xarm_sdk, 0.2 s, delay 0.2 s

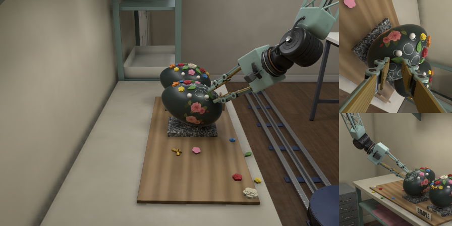R 832 244 1046, 57 -55 -61, 45 -42 79, 32. Base. Camera 965 1257 1446, 4 -90 -43, -100 -4 -1
arm.set_servo_cartesian([831.8, 243.8, 1046.5, 127.9, 0.4, 46.6])
arm.set_gripper_position(153)
base.move(0.0, 0.0, 0.0)

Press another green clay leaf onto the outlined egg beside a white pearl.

arm.set_servo_cartesian([833.2, 244.5, 1043.7, 124.9, 1.7, 44.2])
arm.set_gripper_position(147)
base.move(0.0, 0.1, 0.0)
